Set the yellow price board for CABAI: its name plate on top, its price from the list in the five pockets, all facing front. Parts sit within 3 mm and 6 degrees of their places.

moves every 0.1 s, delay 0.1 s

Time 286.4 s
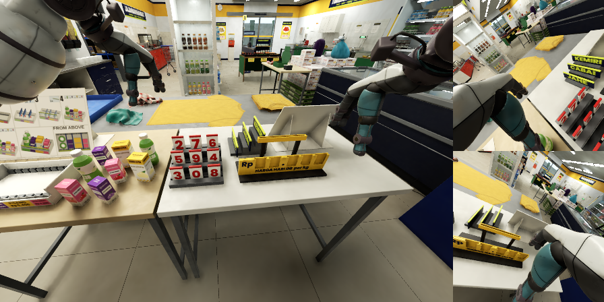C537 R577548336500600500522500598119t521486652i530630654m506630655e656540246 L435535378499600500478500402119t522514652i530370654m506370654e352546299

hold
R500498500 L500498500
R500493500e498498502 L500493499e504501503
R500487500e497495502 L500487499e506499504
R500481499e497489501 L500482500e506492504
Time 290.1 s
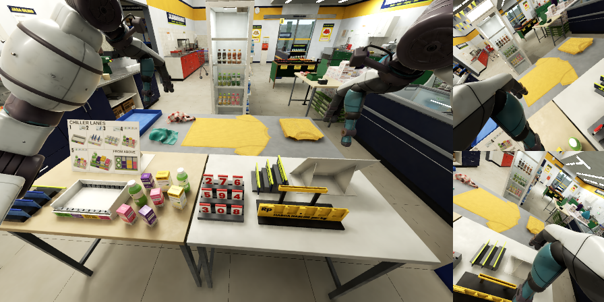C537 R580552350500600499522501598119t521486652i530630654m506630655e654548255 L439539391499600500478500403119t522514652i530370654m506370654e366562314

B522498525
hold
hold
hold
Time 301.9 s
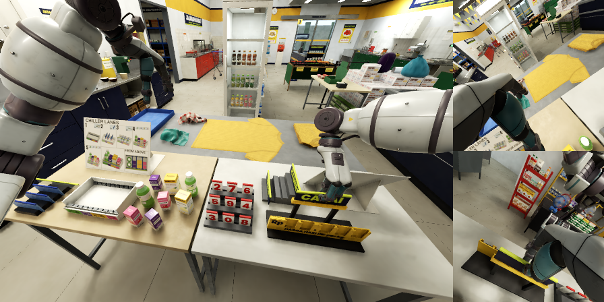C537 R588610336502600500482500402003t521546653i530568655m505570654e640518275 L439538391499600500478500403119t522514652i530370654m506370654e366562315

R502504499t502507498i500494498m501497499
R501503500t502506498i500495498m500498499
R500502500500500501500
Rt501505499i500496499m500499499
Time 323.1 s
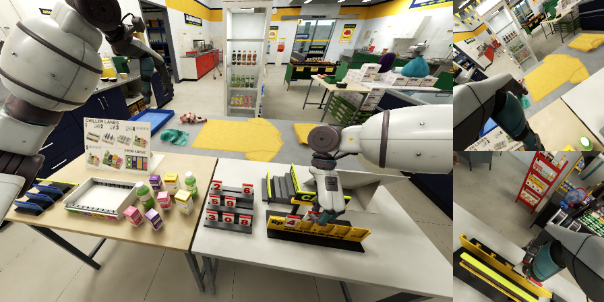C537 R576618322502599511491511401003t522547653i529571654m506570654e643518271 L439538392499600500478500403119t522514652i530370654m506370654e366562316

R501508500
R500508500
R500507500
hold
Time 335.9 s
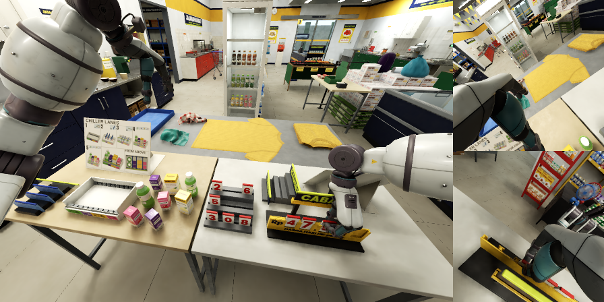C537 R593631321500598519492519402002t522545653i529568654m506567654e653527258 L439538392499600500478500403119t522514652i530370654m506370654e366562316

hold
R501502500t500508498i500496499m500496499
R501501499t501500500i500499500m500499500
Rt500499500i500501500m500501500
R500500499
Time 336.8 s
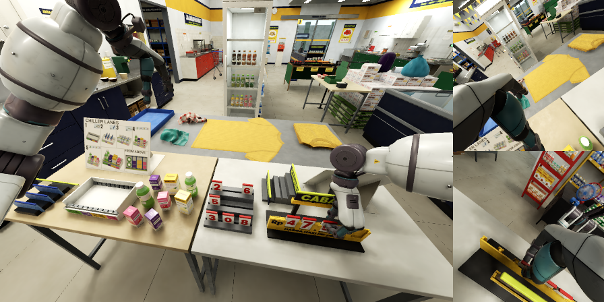C537 R593629320499598519492519402010t522540653i529571654m506570654e653527256 L439538392499600500478500403119t522514652i530370654m506370654e366562315

R500481497t499494499
R499476497t499498499e500487495
R493466494499500500500i501502500
R483460493498501500500t500502500
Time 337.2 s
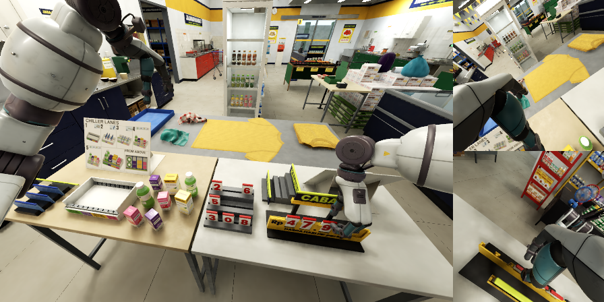C537 R591618318499598519492519402022t521536653i529578654m506578654e654522253 L439538392499600500478500403119t522514652i530370654m506370654e366562315

R464473499497501500500
R446490509e475489541
R437500515498500500500e467491551
R436500518498501500500e464495551
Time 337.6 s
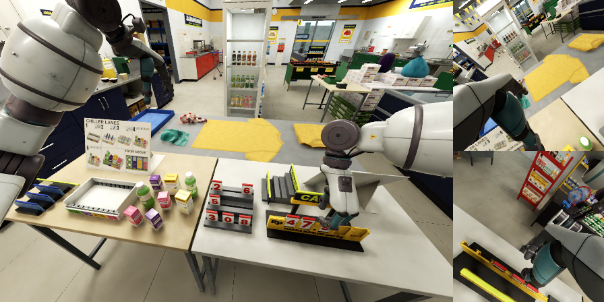C537 R571611320500599516491516402021t521537653i530579654m506579654e645516267 L439538392499600500478500403119t522514652i530370654m506370654e366562316

R437500518498501500500e461498550
R438501517498501501500e458499548
R438500519498501501500
R439500521
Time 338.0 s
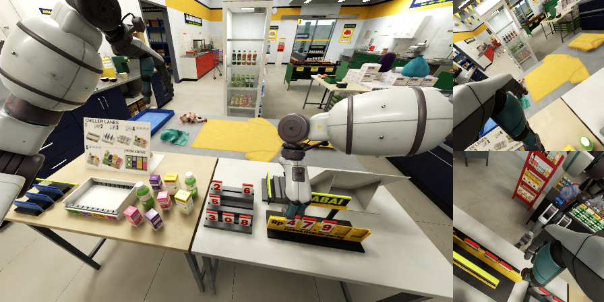C537 R544610328501599513489513401021t521537653i530579654m506579654e627515289 L439538391499600500478500403119t522514652i530370654m506370654e366562316

R439501523499501501500
R439501524499501501500e450505537
R439501524499501501500e448505534
R439500524499501501500e446506531
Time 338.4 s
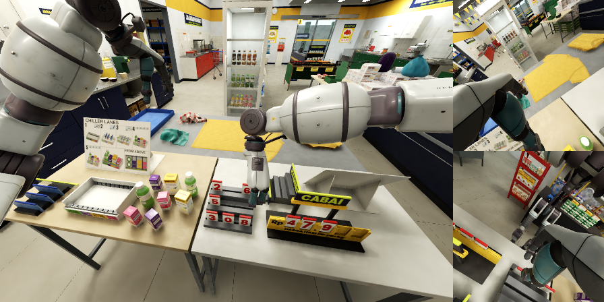C537 R518610337502599510488511401021t521537653i530579654m506579654e605517305 L439538392499600500478500403119t522514652i530370654m506370654e366562315

R439501524499501501500e446510528
R441504523499501501500e445511525
R450513520499501501500
R461522516
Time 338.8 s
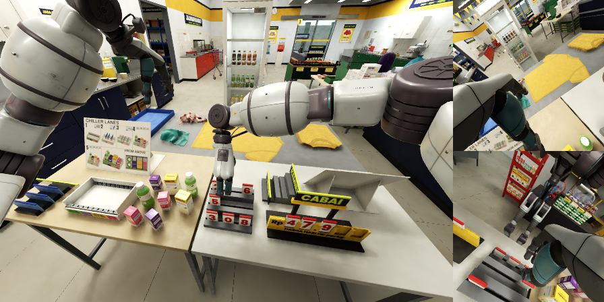C537 R494612347501600507487508401021t521537653i530579654m506579654e582522316 L439538392499600500478500403119t522514652i530370654m506370654e366562315

R478526509500500501500
R492522504500500501500
R499513501
hold
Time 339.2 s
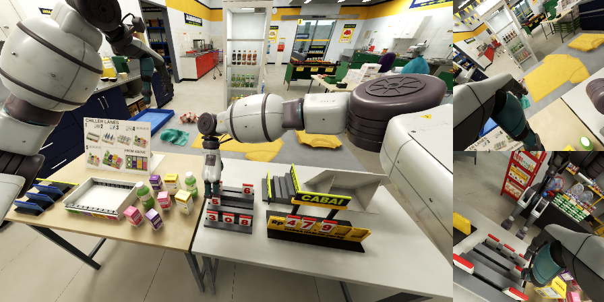C537 R488621349501600507486507401021t521537653i530579654m506579654e575529319 L439538392499600500478500403119t522514652i530370654m506370654e366562315

hold
hold
R500507501
R501514502
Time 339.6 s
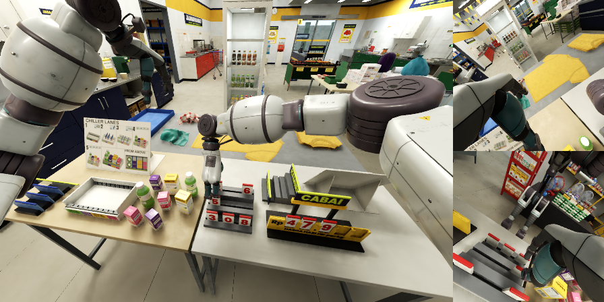C537 R488622350501600507486507401021t521537653i530579654m506579654e576530319 L439538392499600500478500403119t522514652i530370654m506370654e366562316

R502518501
R502518500
R501517500
R500514500
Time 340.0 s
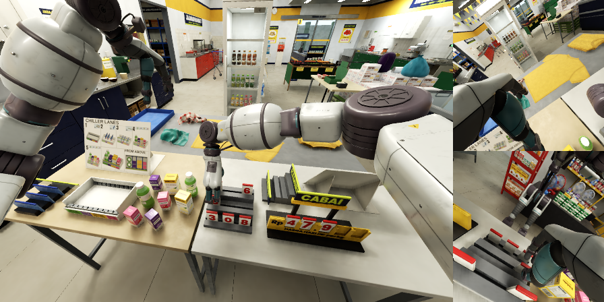C537 R488630350500600507486507401021t521537653i530579654m506579654e575534319 L439538392499600500478500403119t522514652i530370654m506370654e366562315

hold
R500502500
R500500500
hold
Ri500499500m500499500
Rt500504500i500496500m500495500
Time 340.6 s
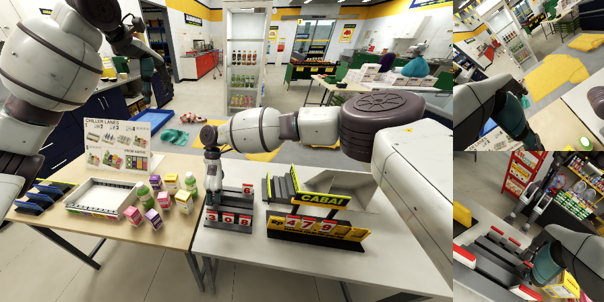C537 R488632350501600507486507401021t521537653i530579654m506578654e575536319 L439538392499600500478500403119t522514652i530370654m506370654e366562315

hold
Ri500496500m500495500
Rt500503500i500496500m500495500
Rt500503500i500496500m500495500
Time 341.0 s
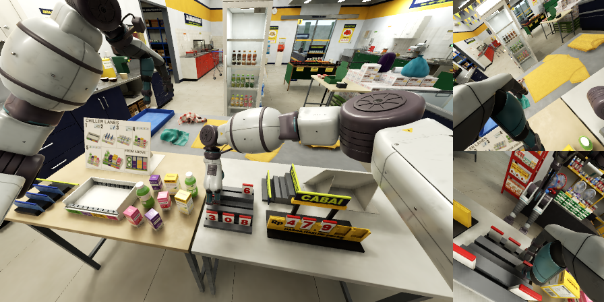C537 R488632350501600507486507401011t522541653i530574654m506572654e575536319 L439538392499600500478500403119t522514652i530370654m506370654e366562315

Rt500503500i500496500m500495500
Rt500503500i500496500m500495500
Rt500499500i500495500m500500499
Ri500495500m500501500
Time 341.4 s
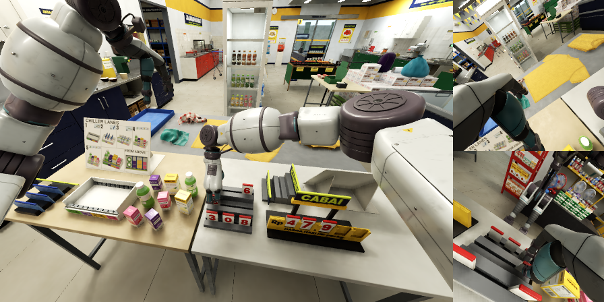C537 R488632350501600507486507401006t522543653i530569655m506568655e575536319 L439538392499600500478500403119t522514652i530370654m506370654e366562315

Rt500503499i500499499m500498499
Rt501511497i499497498m500495499
Rt501517495i499493497m500494498
Rt501517495i499491497m500494498
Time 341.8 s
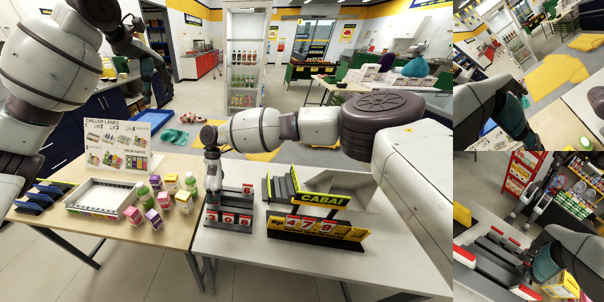C537 R488632350501600507486507401004t522544653i529568654m506568655e575536319 L439538392499600500478500403119t522514652i530370654m506370654e366562315

R500498500i500490496
R500490500m501494497
R500479501
R500464501
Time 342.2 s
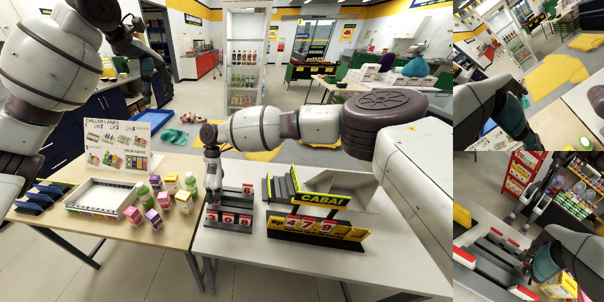C537 R488627350500600507486507401003t522545653i530568654m506568655e575533319 L439538392499600500478500403119t522514652i530370654m506370654e366562315

R501451499e506469495
R506444497e511464492
R515446495
R533462490
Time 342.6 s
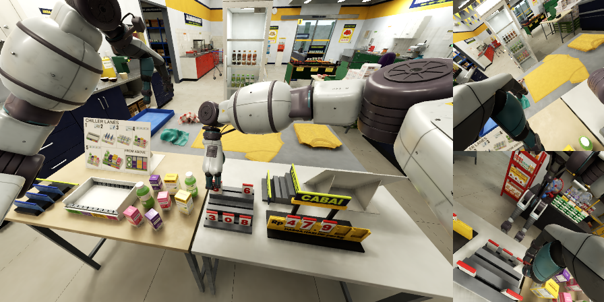C537 R492605349501600508486508401003t522545653i530568654m506568655e581519316 L439538392500600500478500403119t522514652i530370654m506370654e366562315

R549479485
R559492483
R561498482e551491474
R560501482500500499500
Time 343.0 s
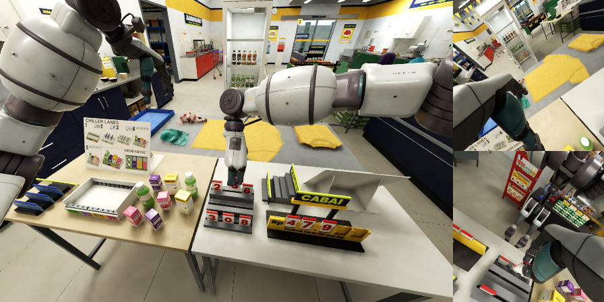C537 R514599342500600508486508401003t522545653i530568654m506568655e602514306 L439538392499600500478500403119t522514652i530370654m506370654e366562315

R559501481
R560501481
R561501481e545499465
R561502482e544499462
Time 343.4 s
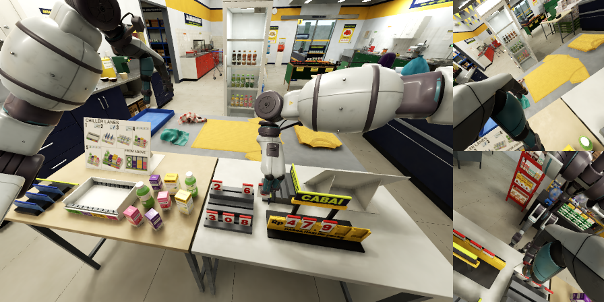C537 R541599334501600508486508401003t522545653i530568654m506568655e623513291 L439538392500600500478500403119t522514652i530370654m506370654e366562315

R560502482e541500461
R560503481e539504460
R560499482500500499500e537502457
R560501481e534506457
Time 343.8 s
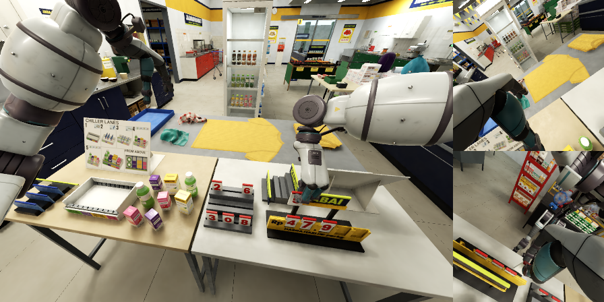C537 R566599326500600509486509401003t522545653i530568654m506568655e640514273 L439538392500600501478500403119t522514652i530370654m506370654e366562315

R560502481e532507456
R561501482e528506456
R559504482e525509458
R553511486e520511465
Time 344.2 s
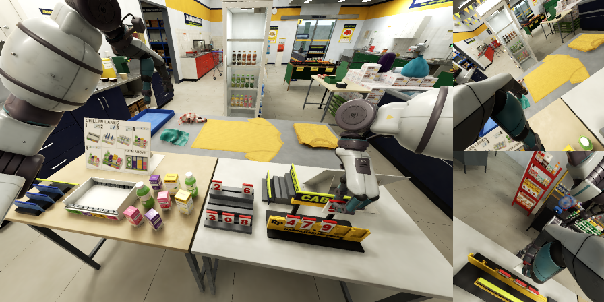C537 R592599318500600509486509401003t522545653i530568654m506568655e653517253 L439538392500600501478500403119t522514652i530370654m506370654e366562315

R546521492e513513476
R532529500t502515495i499492497m500493497e507514490
R518533505e502512501
R508529507500500499500e499510507
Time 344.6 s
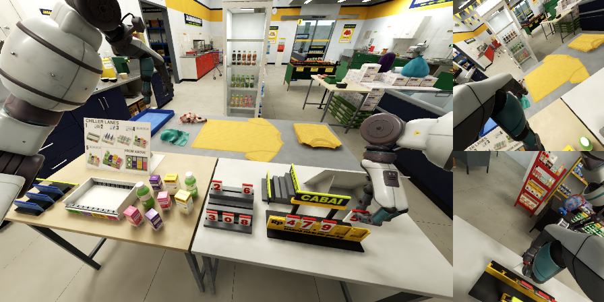C537 R606610316500600508486508401003t522545653i529568654m506567654e657523247 L439538392499600501478500403119t522514652i530370654m506370654e366562316

R502520506501500499500e498506507
R500512503
hold
hold
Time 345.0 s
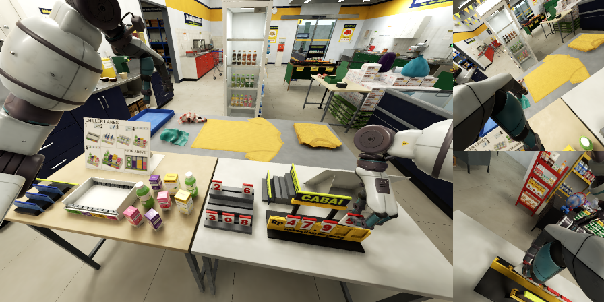C537 R607616318501600509486509401003t522545653i529569654m506567654e656525249 L439538392499600500478500403119t522514652i530370654m506370654e366562315

R500501500
hold
hold
R501502498501496500500
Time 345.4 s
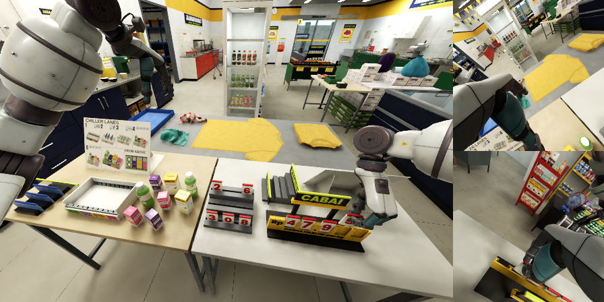C537 R607616318501600509486509401003t522545653i529569654m506567654e656525249 L439538392499600500478500403119t522514652i530370654m506370654e366562315

R501504496502493499500
R501505496502495499500
R500505499501498500500
R500507500t500514496i500491497
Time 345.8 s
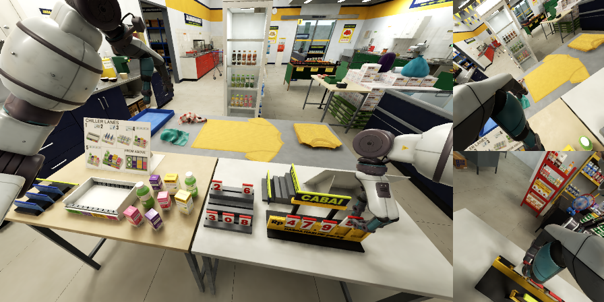C537 R608618317501599511493511401003t522545653i529569654m506567654e657525249 L439538392499600500478500403119t522514652i530370654m506370654e366562316

R500508501
R500508500
R500506500
R500503500
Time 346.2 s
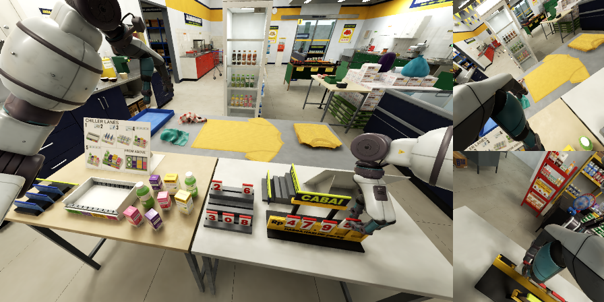C537 R608621317501599511493511401003t522545653i529569654m506567654e657527249 L439538392499600500478500403119t522514652i530370654m506370654e366562315

hold
hold
R500503500
R500507501
R500510502502500499500
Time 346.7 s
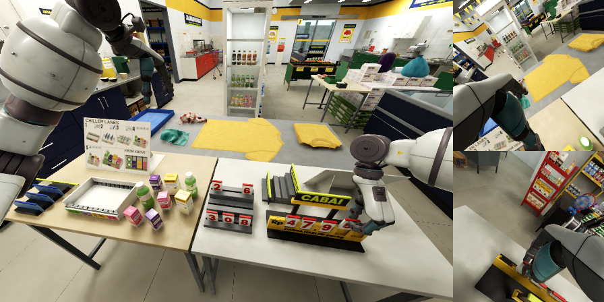C537 R608622317501599511493511401003t522545653i529569654m506567654e657527250 L439538392499600500478500403119t522514652i530370654m506370654e366562316

R500513502505500499500
R500515500505500499500e502502496
R500514499504500500500
R500511500503500500500
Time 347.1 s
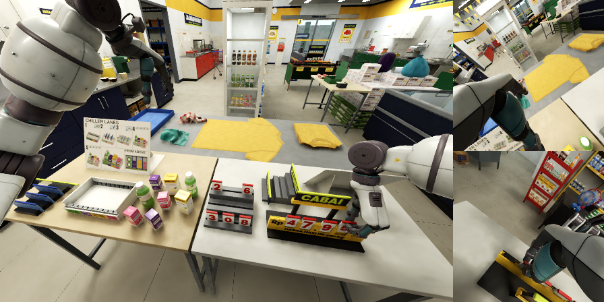C537 R608628318502599517494517402003t522544653i529568654m506567654e657529249 L439538392499600500478500403119t522514652i530370654m506370654e366562315

R501509500
hold
hold
R500501500
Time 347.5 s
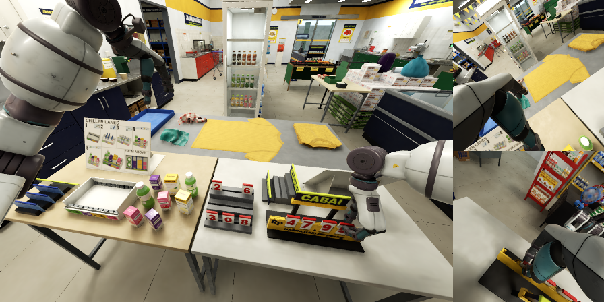C537 R608631318502598519494519402003t522544653i529568654m506567654e657530249 L439538392499600500478500403119t522514652i530370654m506370654e366562315

hold
Rt500511497i500493498m501495498
Rt500504499i500498499m500498499
R500500500t500499500i500501500m500501500
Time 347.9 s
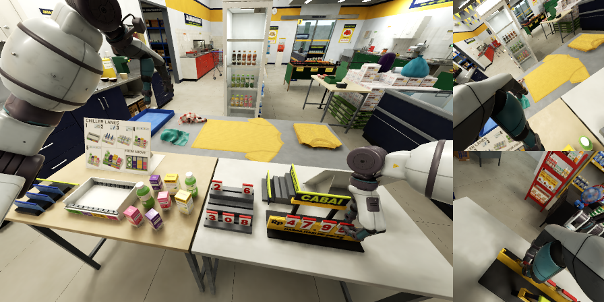C537 R608631318502598519494519402004t522544653i529568654m506567654e657530249 L439538392499600500478500403119t522514652i530370654m506370654e366562315

R500499499
R500499498i500501500m500501500
R500497498t500499500i500501500m500501500
R499494498t500498500i500503500m500503500
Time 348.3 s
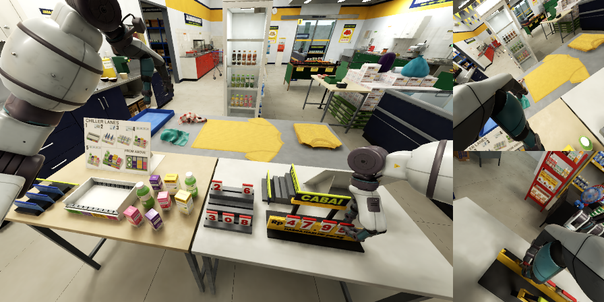C537 R608631318502598519494519402007t522541654i529570654m506568654e658530248 L439538392499600500478500403119t522514652i530370654m506370654e366562315

R499490497t500494499i500507500m500509500
R500487497t500493499i500508500m500510500
R500482498t500495499
R499477498t500499500
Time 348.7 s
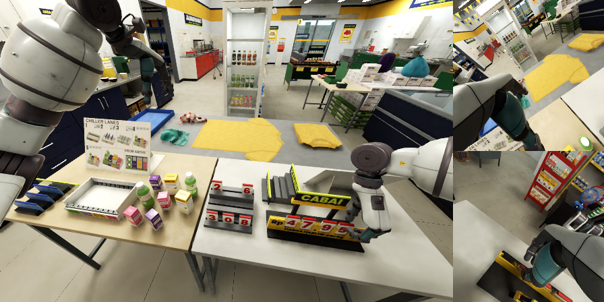C537 R608625316502598519494519402023t522535653i529578654m506578654e658528246 L439538392499600500478500403119t522514652i530370654m506370654e366562315

R494468495499500500500t500502500e501486493
R486462492498501500500e499482496
R467472498498501500500t500502500e493486513
R449490506498501500500e483490536
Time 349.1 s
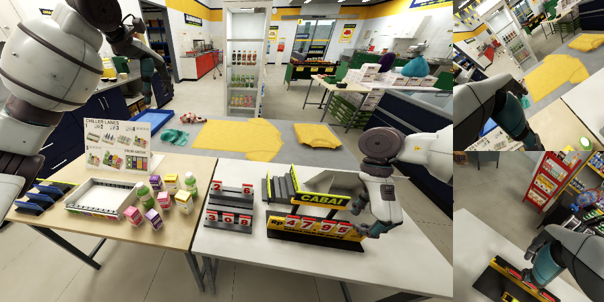C536 R600611315502598518493518402022t522536653i529579654m506579654e657522246 L439538392499600501478500403119t522514652i530370654m506370654e366562316

R440499513498501500500e477494547
R438499515498501501500e474492547
R438500513498501501500
R439501511498501501500
